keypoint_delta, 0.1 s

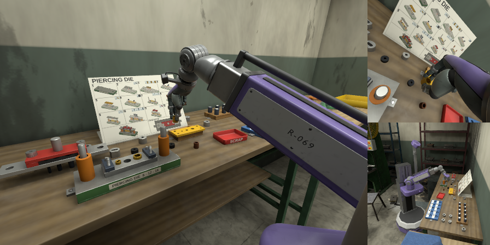R -32 187 610, 1 100 0, -44 0 90, 14, tips 15 33 122, 24 62 123, 6 63 122, -8 29 66, -17 31 58. Base. Camera 323, 0 33 95, 100 0 0

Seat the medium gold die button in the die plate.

R451495468493500513504500486t500506499i500498500m500499500r499501501l501500503 B500500500
